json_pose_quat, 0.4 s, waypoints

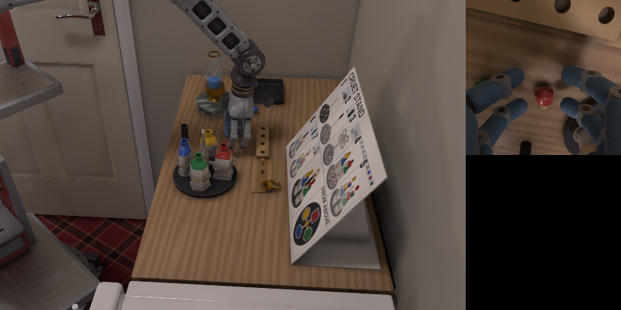R 461 578 32, -7 -10 -99, 81 -59 1, 36, tips 18 -26 146, 18 26 147, -18 26 146, -18 -26 147. Base. Camera 1194 -200 827, -54 56 -62, 72 69 0
{"arm": {"position": [0.461, 0.578, 0.032], "rotation": [0.030, 0.890, 0.453, -0.052], "gripper": 0.036, "thumb": [0.018, -0.026, 0.146], "index": [0.018, 0.026, 0.147], "middle": [-0.018, 0.026, 0.146], "ring": [-0.018, -0.026, 0.147]}, "base": [0.000, 0.000, 0.000]}

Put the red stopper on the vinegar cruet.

{"arm": {"position": [0.462, 0.578, 0.021], "thumb": [0.018, -0.026, 0.147], "ring": [-0.018, -0.026, 0.146]}}
